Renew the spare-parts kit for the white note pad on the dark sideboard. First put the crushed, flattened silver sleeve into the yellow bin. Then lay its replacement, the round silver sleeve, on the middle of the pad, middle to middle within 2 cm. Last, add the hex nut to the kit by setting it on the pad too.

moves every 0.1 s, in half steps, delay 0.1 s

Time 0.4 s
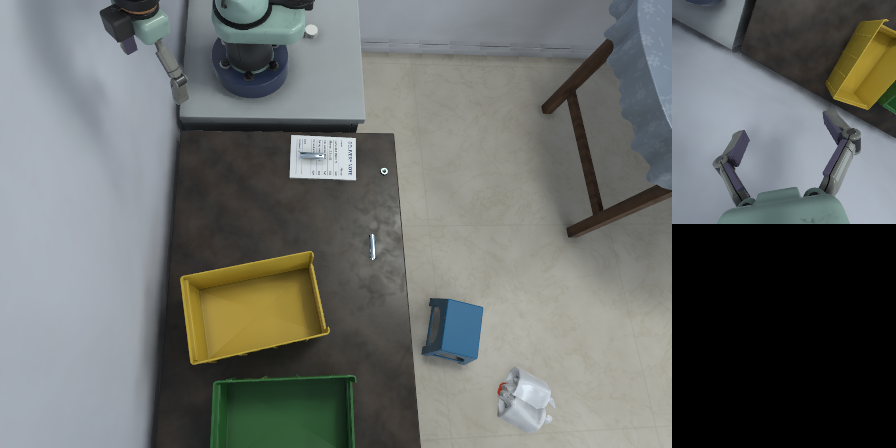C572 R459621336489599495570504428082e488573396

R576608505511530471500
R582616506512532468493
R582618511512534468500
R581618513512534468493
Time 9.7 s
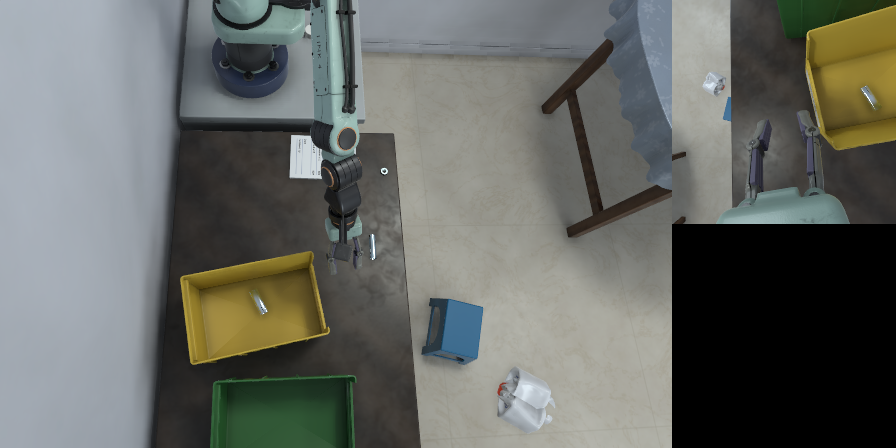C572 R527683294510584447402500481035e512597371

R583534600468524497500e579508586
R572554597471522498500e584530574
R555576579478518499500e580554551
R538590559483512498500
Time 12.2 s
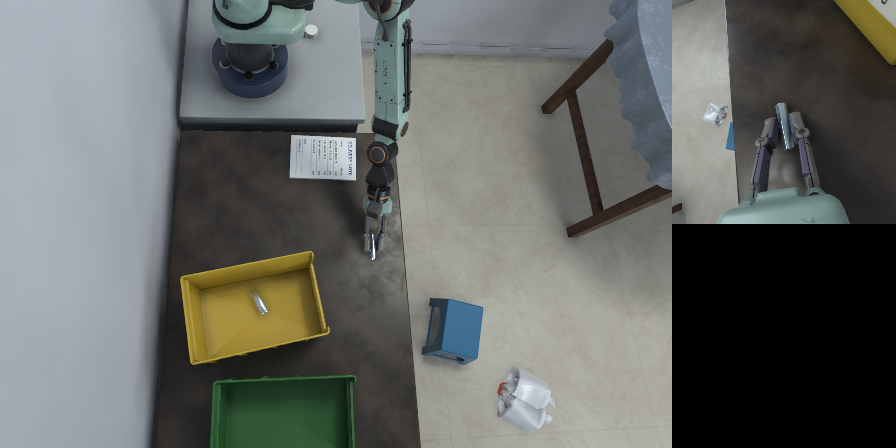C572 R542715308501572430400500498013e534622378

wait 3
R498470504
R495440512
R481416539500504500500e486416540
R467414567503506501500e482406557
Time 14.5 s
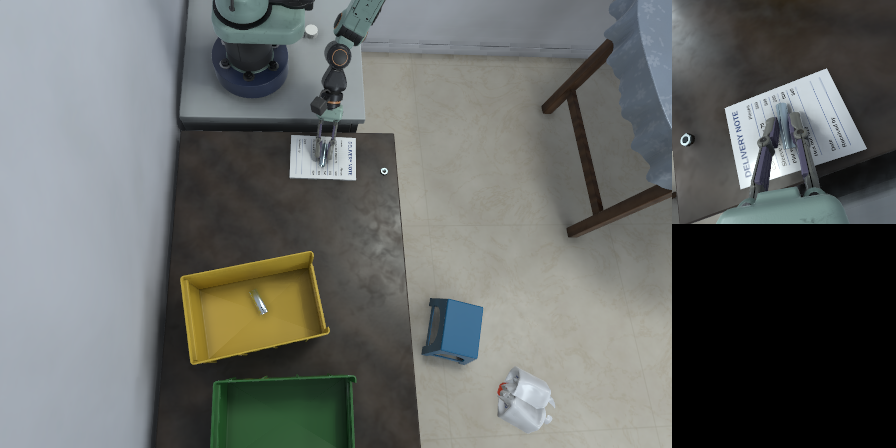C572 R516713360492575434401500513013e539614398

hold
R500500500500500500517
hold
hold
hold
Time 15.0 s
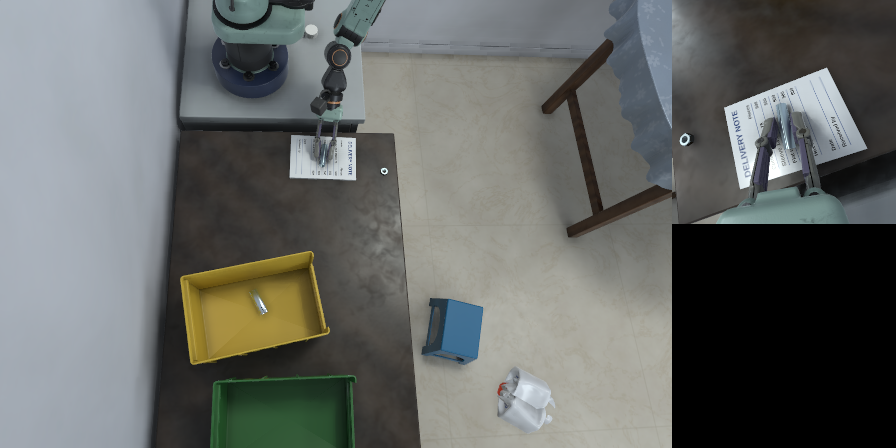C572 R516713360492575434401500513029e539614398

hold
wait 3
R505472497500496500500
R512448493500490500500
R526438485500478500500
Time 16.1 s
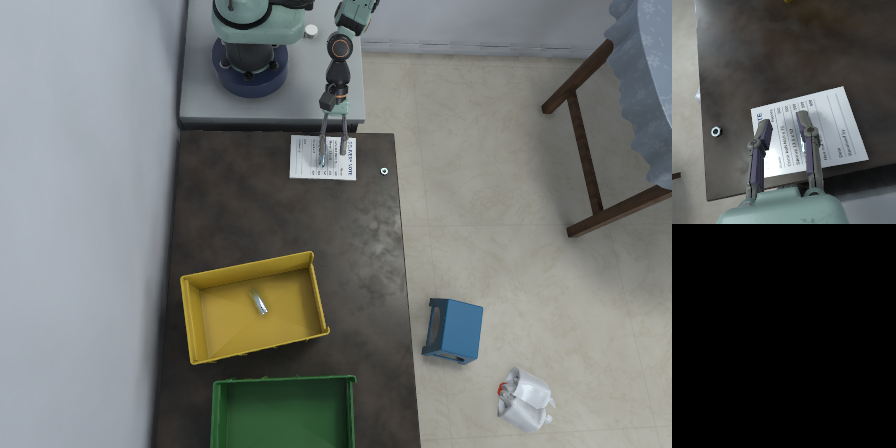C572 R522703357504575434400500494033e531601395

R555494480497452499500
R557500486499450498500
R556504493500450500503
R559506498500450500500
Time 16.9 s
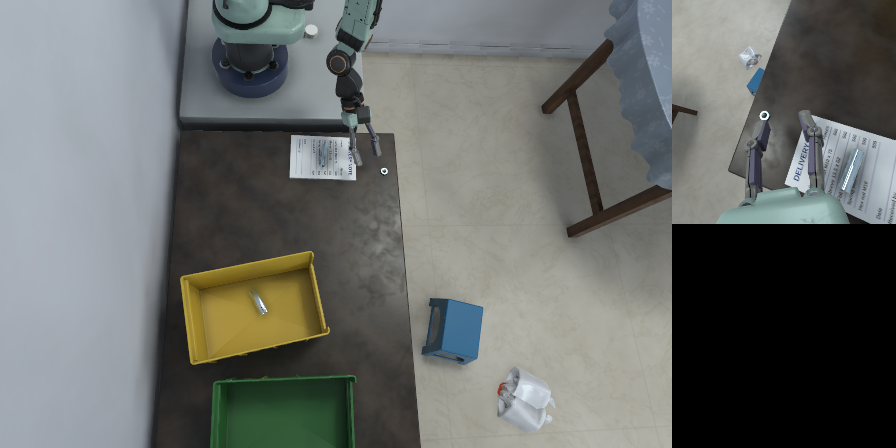C572 R540704354538574445418500443036e525600384

R537506509500470500500
R525504507500480500500
hold
hold
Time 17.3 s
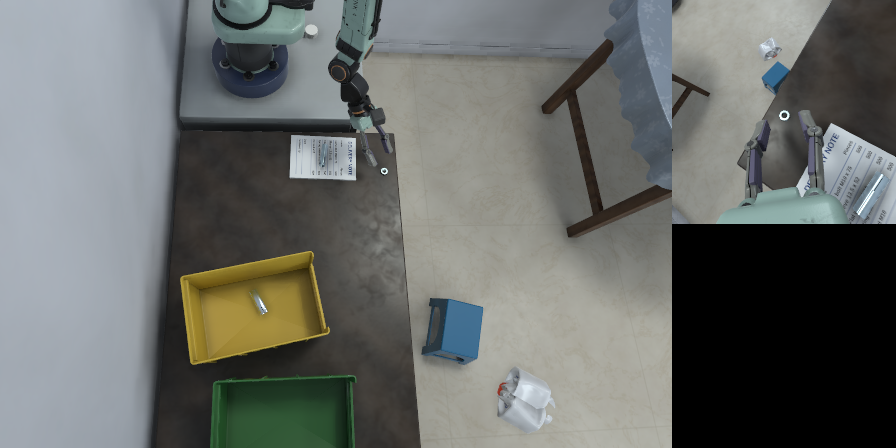C572 R546705356546574451428500431036e523600381

R500500500
hold
hold
R505518493500494500500
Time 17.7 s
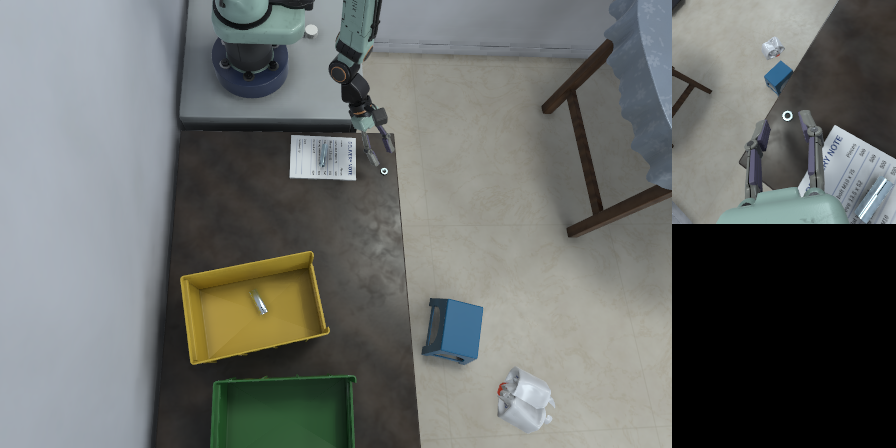C572 R546705356547574452428500430036e523600380

R511538487500490500500
R515550482500488500500
R515550482
R513540486500494500500
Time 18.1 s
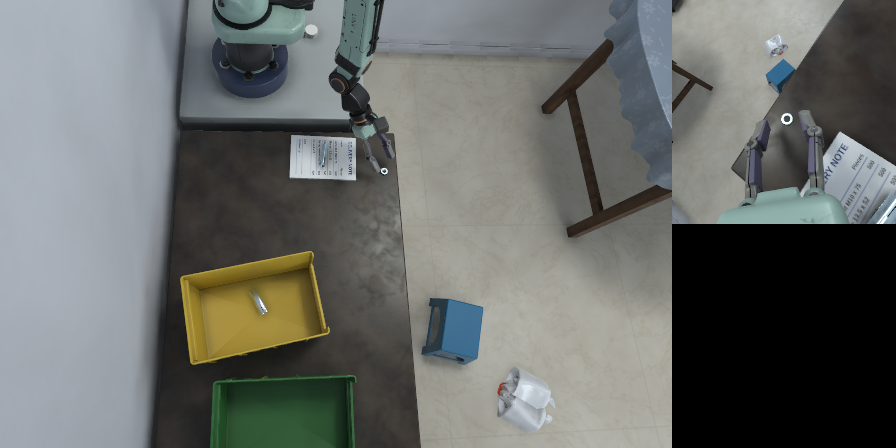C572 R548711353549574454432500427036e524606375

R510532490
hold
hold
hold
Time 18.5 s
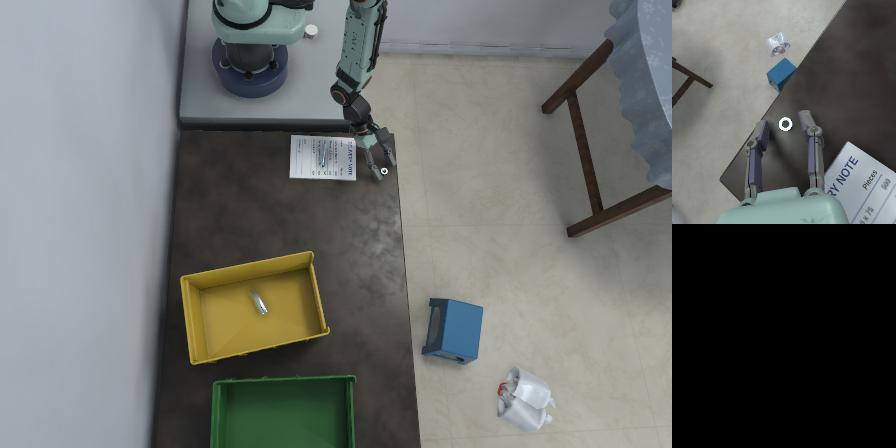C572 R549715352550574455433500426036e525610373

R500500500500500500464
hold
hold
hold
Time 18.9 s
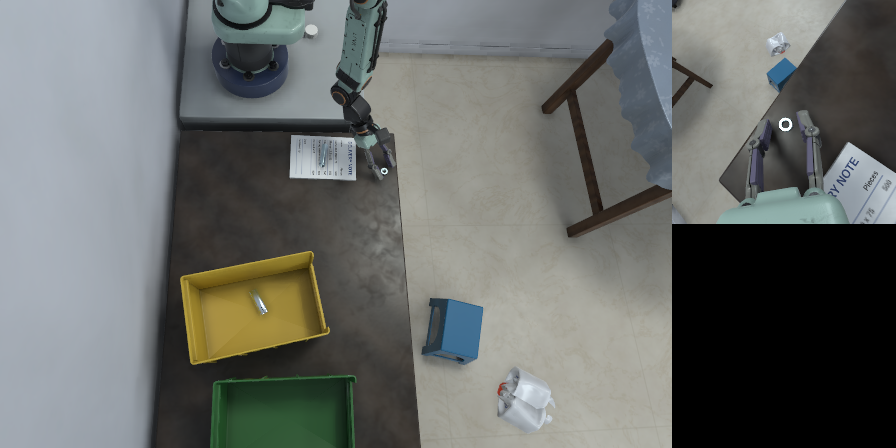C572 R549715352550574455433500426017e525610373

hold
hold
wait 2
R500474500
R495446499500498500500
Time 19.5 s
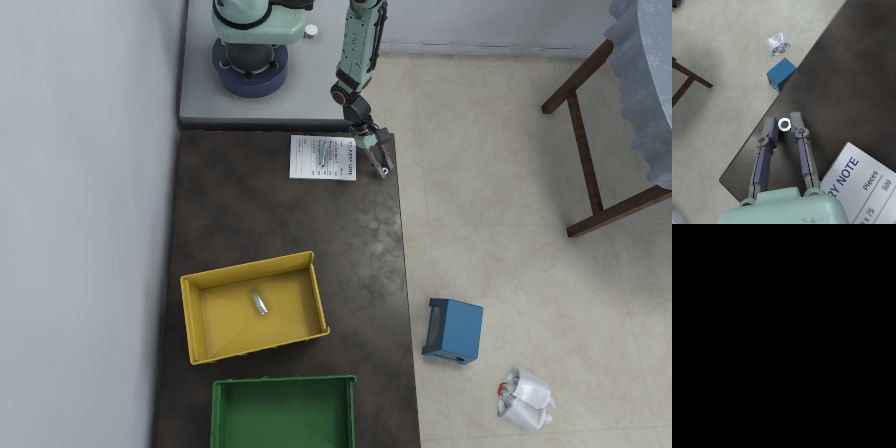C572 R549715352550574455433500426015e524609373

R477416500500492500500
R454408501501486502500
R420428502502476503500
R399462505505468504500
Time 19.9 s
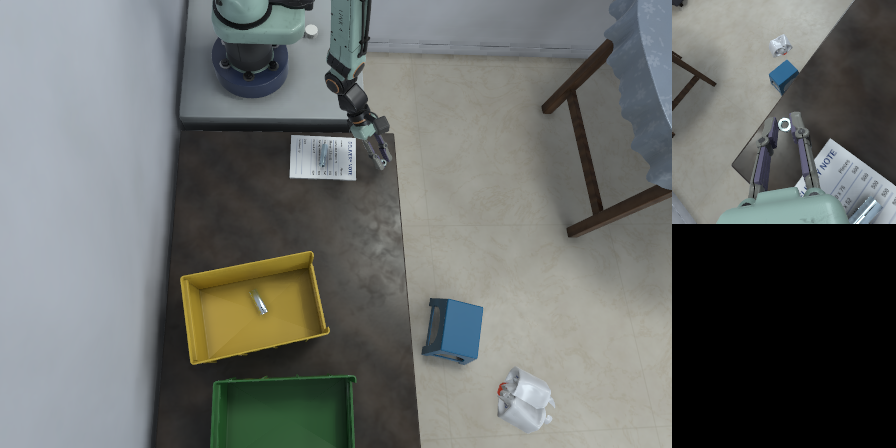C572 R543702352551575459438500422015e513596373

R396508504504466502500
R411542502503470501500
R440562500500480500500
R463568500499488498500
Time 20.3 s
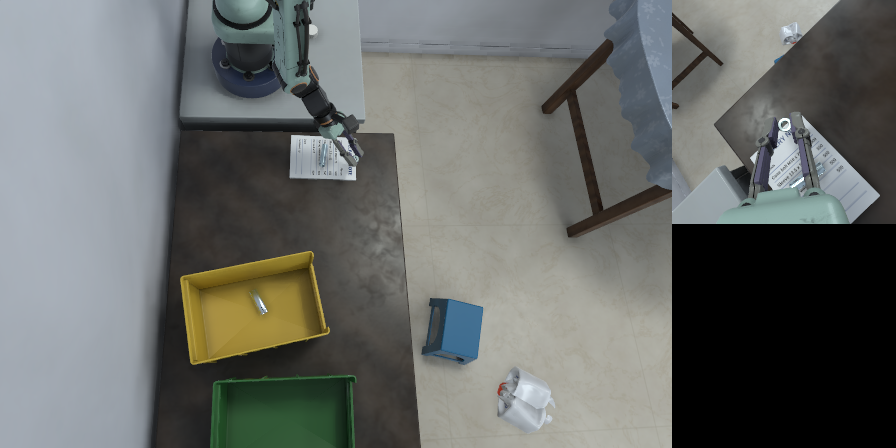C572 R528705352556577469451500413015e495601357

R484558500
R494546501
R498528501
hold
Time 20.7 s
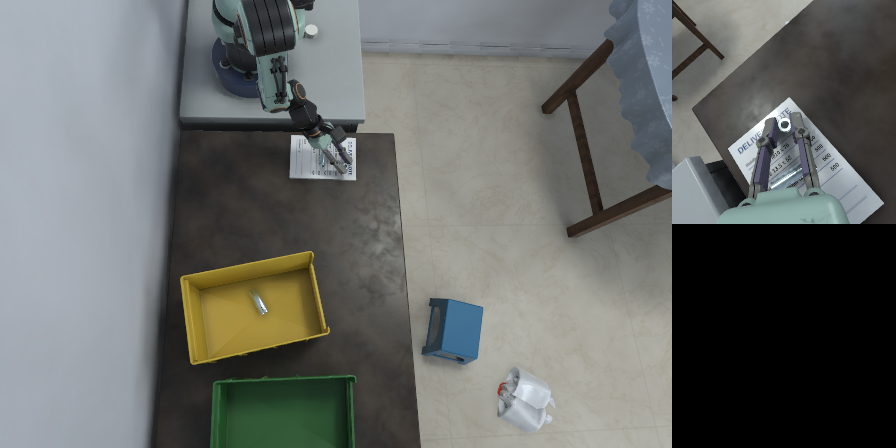C572 R526714353558576470454500411015e492612349

hold
R498504501501500502500
hold
hold
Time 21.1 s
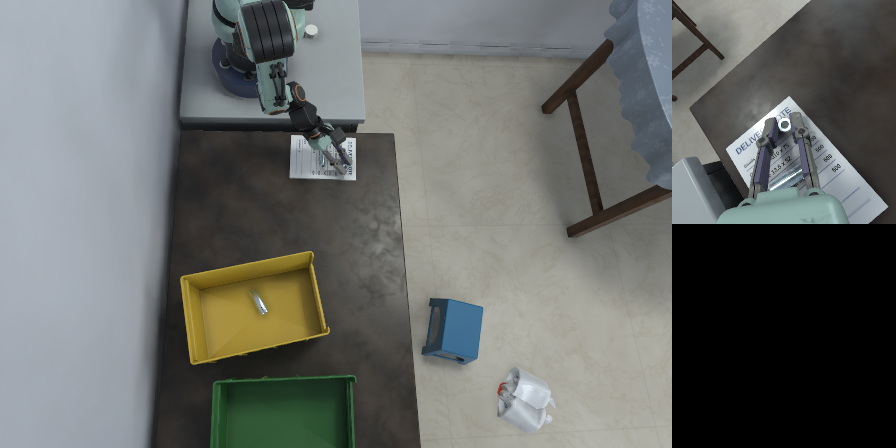C572 R526714353558576470454500411015e492613349

hold
R500500500500500500500
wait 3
R500500500500500500517
hold
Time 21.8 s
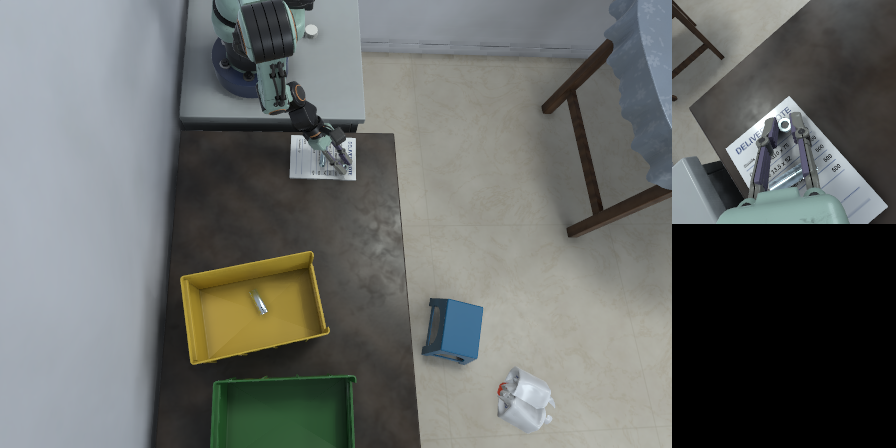C572 R526714353558576470454500411020e491613349

hold
hold
R500492500
R500472500501500502500
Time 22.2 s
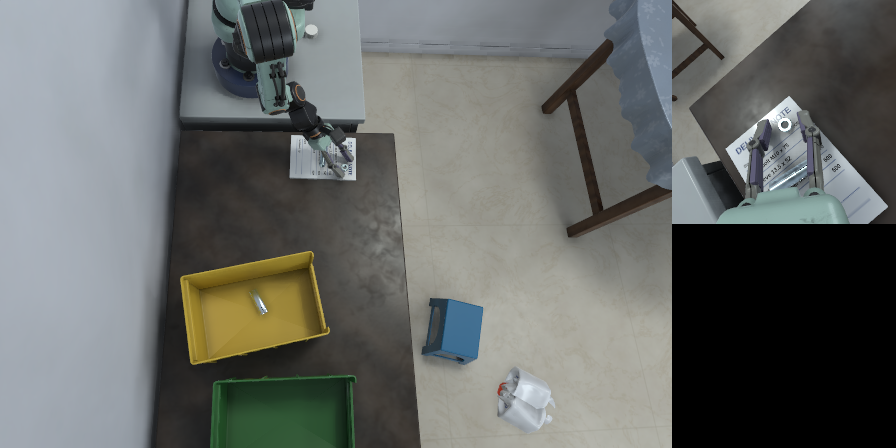C572 R526713353558576470454500411033e491613349

R503444498503500505500
R507416496505500509500
R512400493507500512500
R514398492506500515500
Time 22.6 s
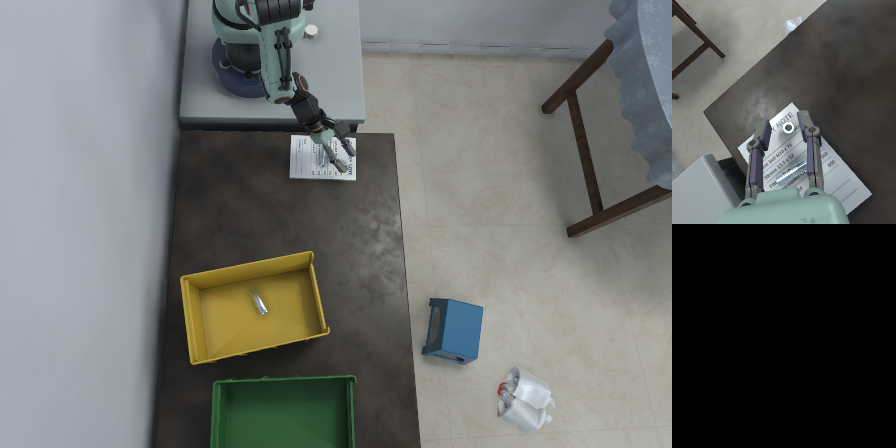C572 R527702352555579472454500411033e494597360

R516406491506500515500
R514420492506500515500
R512438493507502512500
R507462496
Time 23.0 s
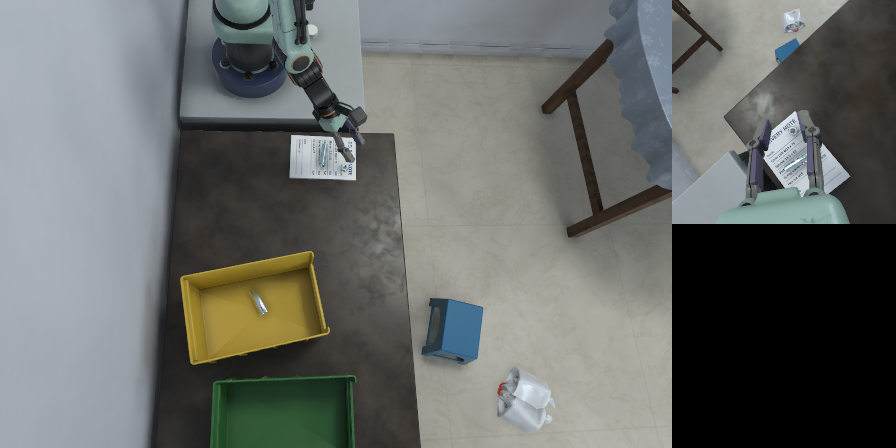C572 R529688351548584475454500411033e492582377

hold
hold
hold
hold
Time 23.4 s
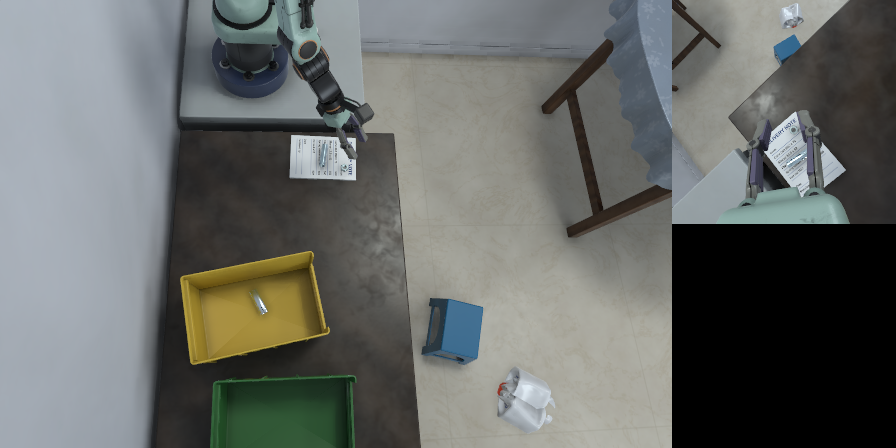C572 R530687351547585475453500412033e492580380

hold
hold
hold
hold
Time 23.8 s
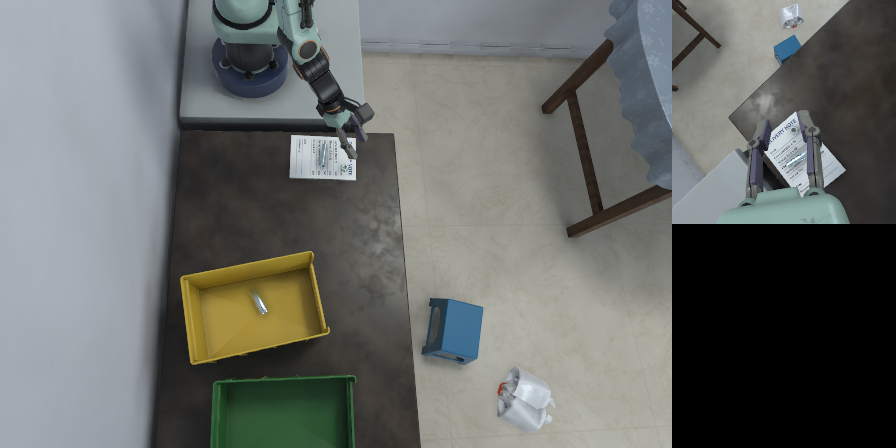C572 R530686351547585475453500412033e492580380

hold
hold
hold
hold
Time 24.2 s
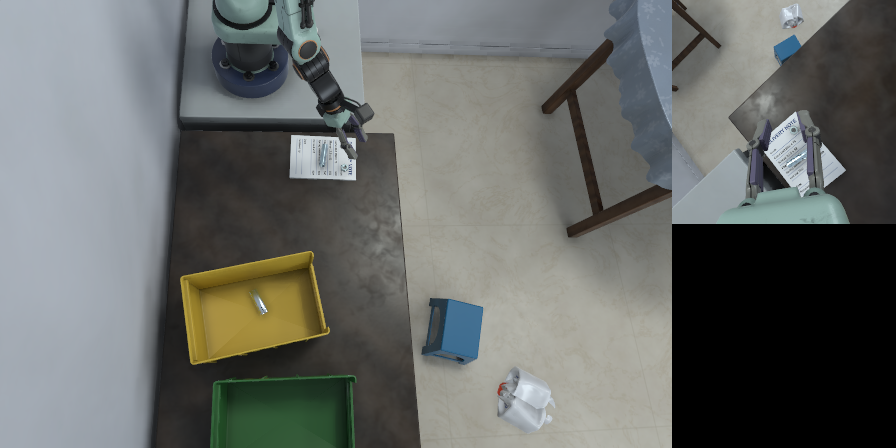C572 R530687351547585475453500412033e492580380

done
